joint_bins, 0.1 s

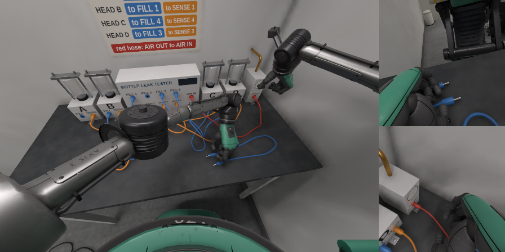R joints 86 57 -80 96 54 -90 121, 577 -318 1021, 27 24 -93, 24 -95 -17, 13, tips 17 27 106, 17 67 107, 7 43 74, -10 41 66, -21 39 60. L joints 73 -20 -93 32 107 -104 -97, 356 -103 865, -13 35 -93, 93 36 0, 9, tips 18 -30 106, 18 -64 107, 6 -44 74, -10 -40 66, -21 -39 59. Torso joints 301. Base. Head 0 47. Camera 109 1 1351, 63 0 -78, 0 -100 0

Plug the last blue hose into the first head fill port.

128 128 128 128 128 128 128 34 128 128 128 128 128 128 128 128 128 128 128 128 128 128 128 126 128 128 127 127 129 126 0 128 129 129 128 127 129 128 128 128 128 128 128 128 128 128 128 128 128 128 128 128
